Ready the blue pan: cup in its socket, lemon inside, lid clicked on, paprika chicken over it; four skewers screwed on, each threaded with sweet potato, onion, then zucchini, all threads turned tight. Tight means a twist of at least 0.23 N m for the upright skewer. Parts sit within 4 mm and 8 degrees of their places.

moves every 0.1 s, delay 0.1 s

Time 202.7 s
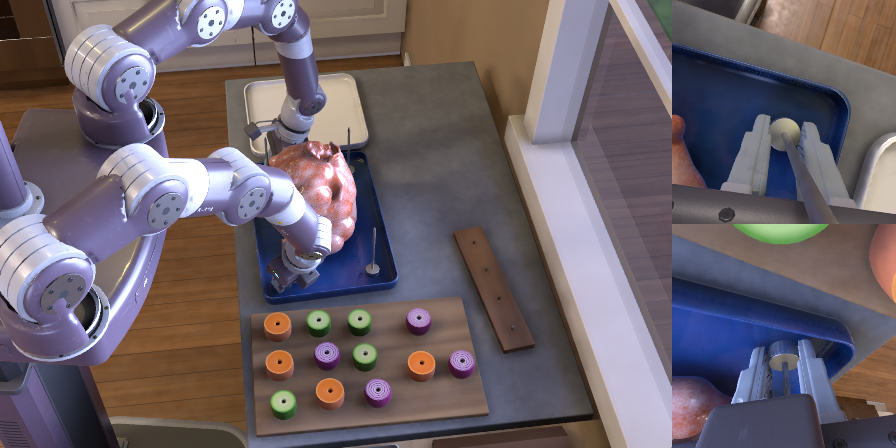C549 R476841514476592530422500437025e464728471 L466841580464593491475500597025e471721570

hold
R499499499500504500500
R499499499500508500500
R499499499500509500500
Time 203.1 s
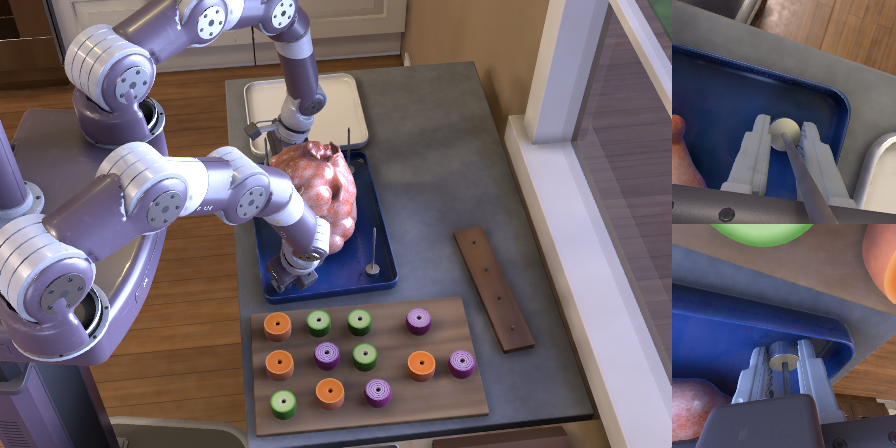C549 R476841514478592531419500442025e464728471 L466841580464593491475500597025e471721570

R499499499500509500500
hold
hold
hold
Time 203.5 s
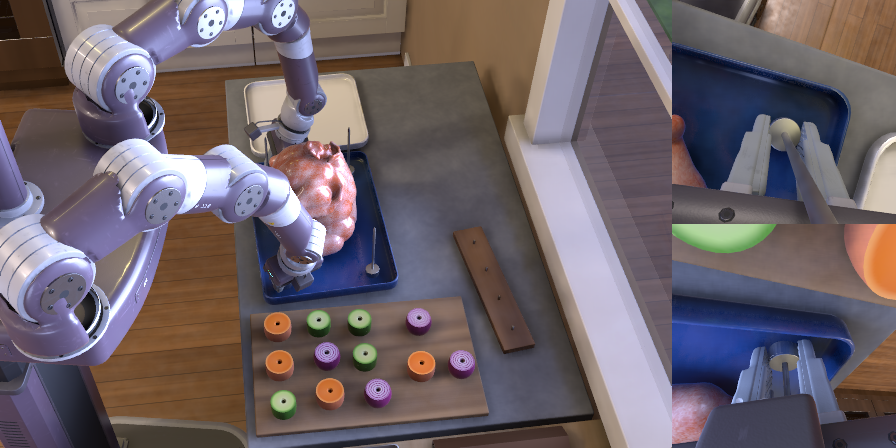C549 R476841514480592533415500448025e463727471 L466841580464593491475500597025e471721570

R499499499500505501500
R499499499500509501500
R499499499500511500500
R499499499500510500500
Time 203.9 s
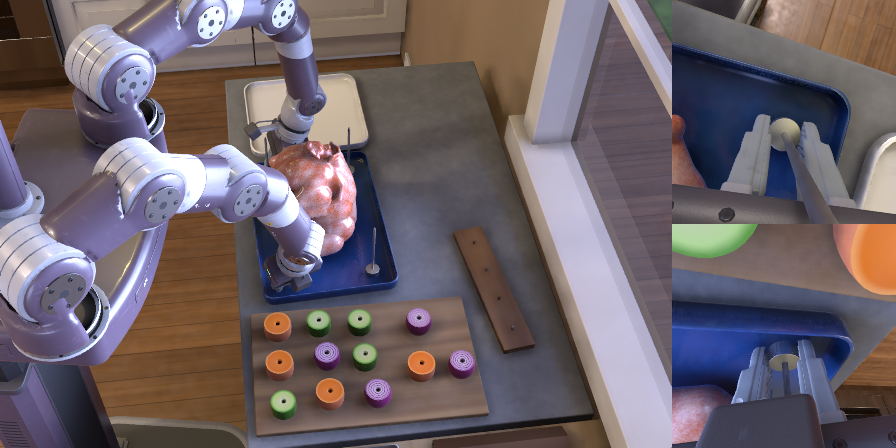C549 R476841514483592535410500456025e463726471 L466841580464593491475500597025e471721570

R499499499500506500500
hold
hold
L499499499500500500500
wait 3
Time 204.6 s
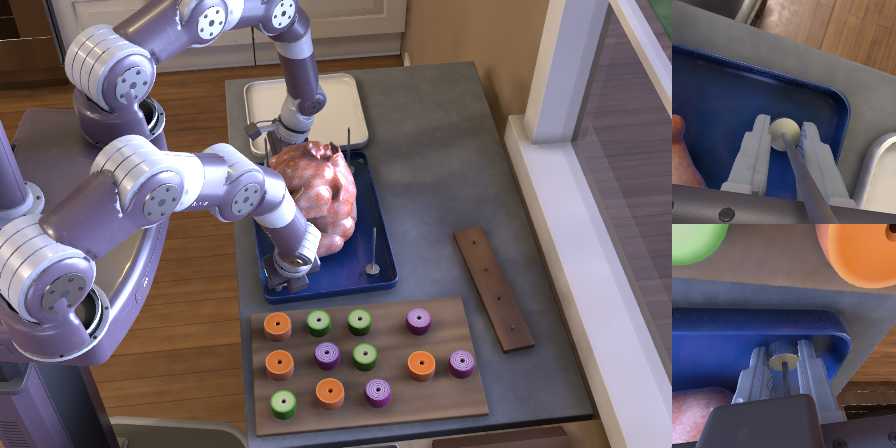C549 R476841514485592535408500460025e462726471 L466841580464593491475500597025e471721570

R499499498500501500515 L499499499500500500535
hold
hold
hold
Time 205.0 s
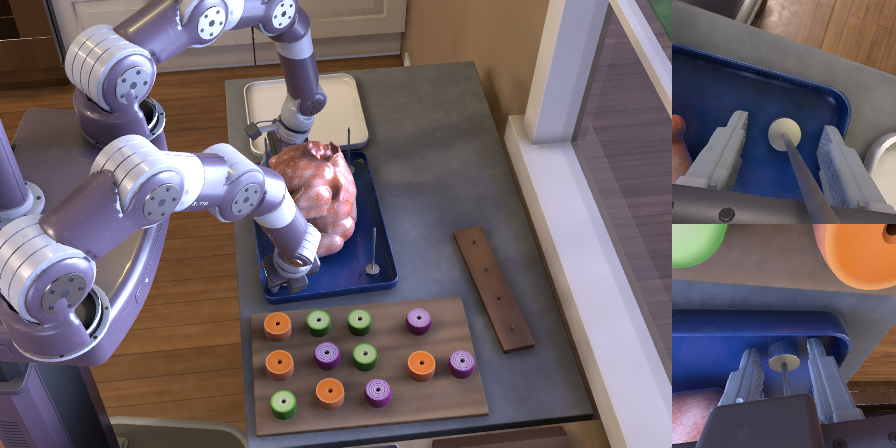C549 R476841513485592535408500461040e462726471 L466841580464593491475500597060e471721570

R499498499 L499498499
R499487499499500501500 L499486499
R499473498497500502500 L500470499
R500462486494500503500 L500453499
R499457469491500504500 L499440499
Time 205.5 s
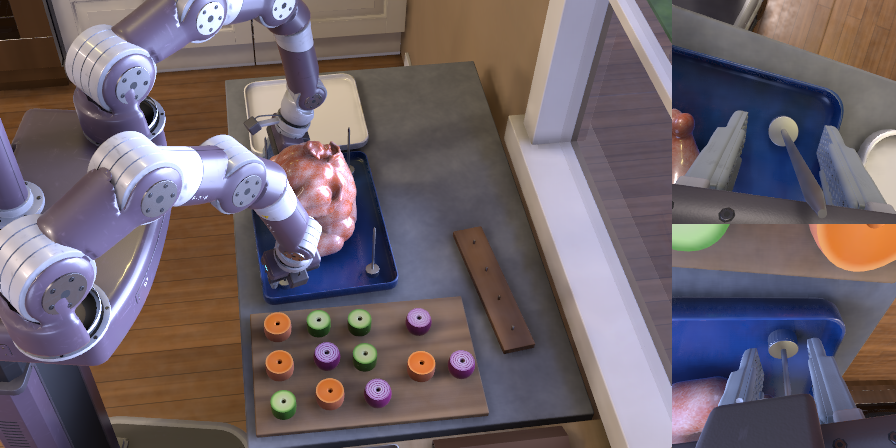C549 R477834513483593533408497461040e464715471 L466833580464593491475500597060e472710570

R499458456490500504500 L498434499
R499461449491499503500 L497434496500501500500
R499463446492499502500 L495438484499504500500
R499465445493499500500 L493445469499507501500
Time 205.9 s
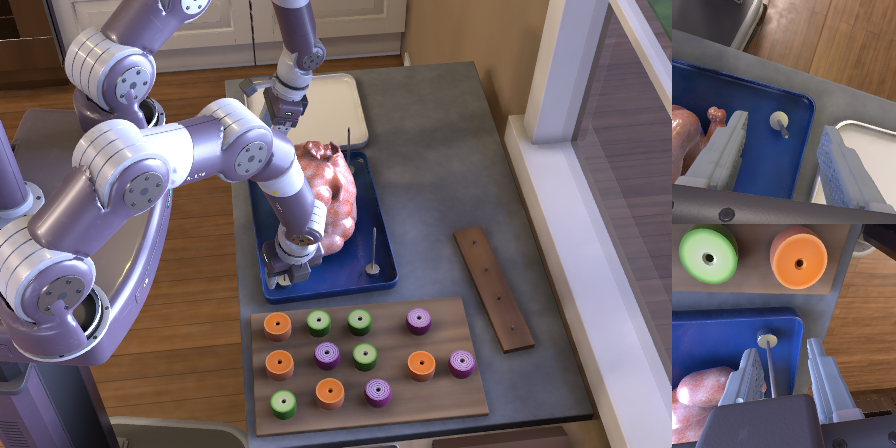C549 R477817495479596521408489462040e467695464 L466806579465593492477500597060e468683565

R499466444494499499500 L492456454500510501500
R500465444495499499500 L492466444500511501500
R499465445495499498500 L492475438499512501500
R499465446495499497500 L494482435499513501500
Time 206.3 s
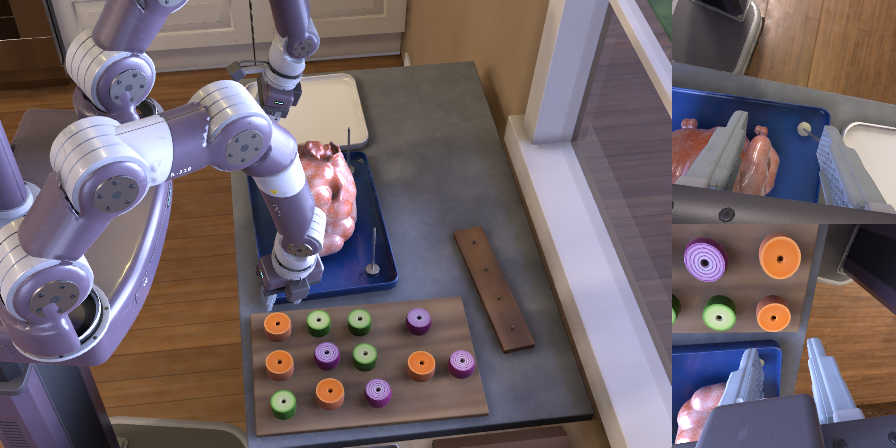C549 R478802472481597514408488462040e467678450 L463789559463593498491499600060e468667547

R499465446495499496500 L495489434499513500500
R500464446495499496500 L497494434498514500500
R500463446496499496500 L499499433498514500500
R499464447496499495500 L501503433499514500500
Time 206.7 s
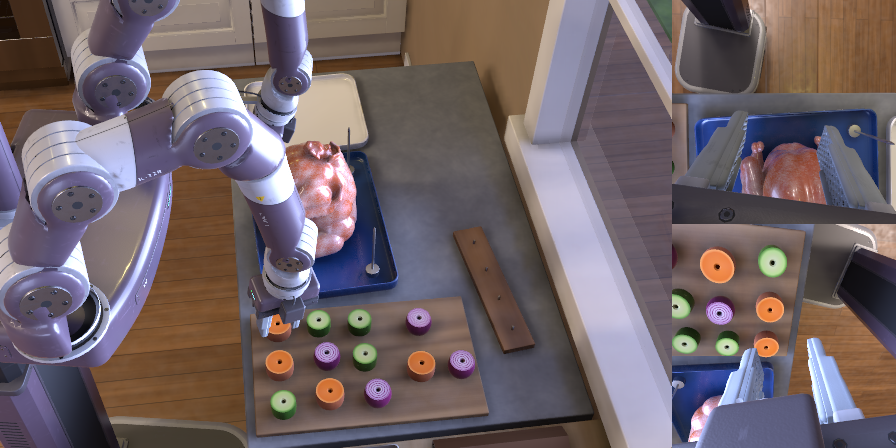C549 R478787449487599509408491462040e462663435 L462785532463593505512499599060e472662523

R499464447495499495500 L503509433499515500500
R499463447495499495500 L505515434498515500500
R499466449495500495500 L507522437498514500500
R500471454495500495500 L509527441498514500500
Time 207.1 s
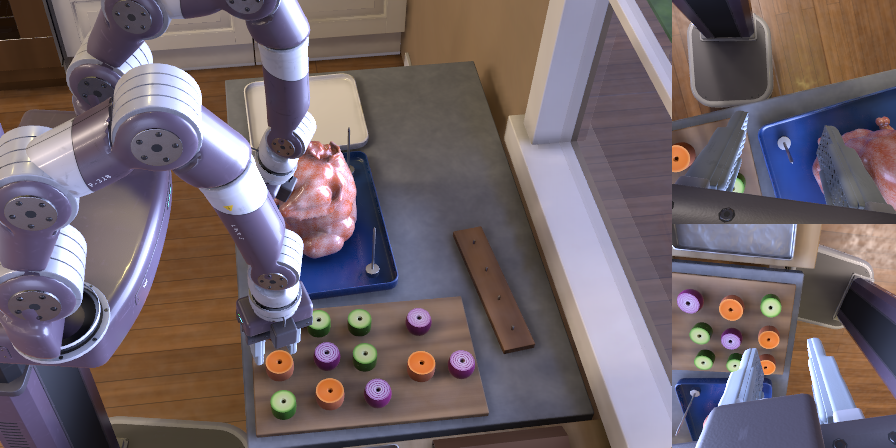C549 R478772427495600505408497461040e450650422 L464789504465593514533498594060e474669496

R500478464496500497500 L511533445498514500500
R499486475497500498500 L512539448498513500500
R499493487 L513544453498512500500
R499497496 L514548458498512500500
